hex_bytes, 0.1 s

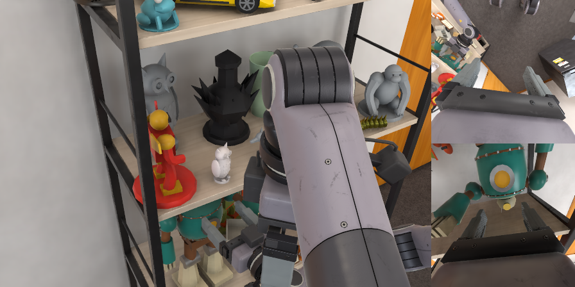R 18 673 646, -56 -4 83, -83 1 -56, 76. L 75 382 315, 0 100 0, -28 0 -96, 94. Camera 968, 0 60 80, 100 0 0

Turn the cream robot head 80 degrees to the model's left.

7F57FD833800800800310800800800800800800000
